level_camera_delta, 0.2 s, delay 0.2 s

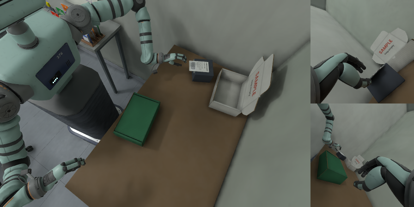R -274 611 40, 55 76 34, 65 -65 40, 20, tips 12 23 104, 18 56 105, 4 56 105. L 166 703 596, 86 50 -7, -50 86 4, 27, tips 12 -20 105, 18 -60 105, 3 -59 105. Base. Camera 1574, 1 90 43, 100 -1 0

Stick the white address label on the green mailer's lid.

R500500500500500500501t500500500i500499500m500500500 L520506498500500500487t500493500i500507500m500507500 B500500500
